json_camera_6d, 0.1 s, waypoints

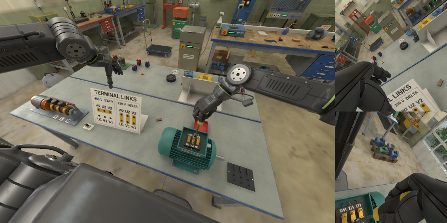R 153 29 479, 2 61 79, -94 27 -19, 22, tips 12 21 104, 17 53 105, 3 59 105, -11 50 101, -23 53 91. L -220 -139 475, 0 64 76, -12 76 -64, 81, tips 13 10 103, 18 -89 104, 3 -90 105, -11 -90 102, -24 -88 86. Base. Camera 802, 0 -64 -77
{"right": {"position": [0.153, 0.029, 0.479], "rotation": [0.329, 0.742, -0.583, -0.944, 0.272, -0.186], "gripper": 0.022, "thumb": [0.012, 0.021, 0.104], "index": [0.017, 0.053, 0.105], "middle": [0.003, 0.059, 0.105], "ring": [-0.011, 0.050, 0.101], "little": [-0.023, 0.053, 0.091]}, "left": {"position": [-0.220, -0.139, 0.475], "rotation": [0.992, 0.095, -0.080, -0.125, 0.759, -0.639], "gripper": 0.081, "thumb": [0.013, 0.010, 0.103], "index": [0.018, -0.089, 0.104], "middle": [0.003, -0.090, 0.105], "ring": [-0.011, -0.090, 0.102], "little": [-0.024, -0.088, 0.086]}, "base": [0.000, 0.000, 0.000]}

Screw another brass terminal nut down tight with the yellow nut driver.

{"right": {"position": [0.153, 0.028, 0.478], "rotation": [0.337, 0.739, -0.583, -0.941, 0.278, -0.192], "gripper": 0.008, "thumb": [0.014, 0.049, 0.094], "index": [0.017, 0.039, 0.100], "middle": [0.004, 0.048, 0.101], "ring": [-0.010, 0.047, 0.101], "little": [-0.023, 0.052, 0.091]}, "left": {"position": [-0.219, -0.139, 0.474], "rotation": [0.992, 0.098, -0.083, -0.128, 0.756, -0.642], "gripper": 0.081, "thumb": [0.013, 0.010, 0.103], "index": [0.018, -0.089, 0.104], "middle": [0.003, -0.090, 0.105], "ring": [-0.011, -0.090, 0.102], "little": [-0.024, -0.088, 0.086]}, "base": [-0.001, 0.000, 0.000]}
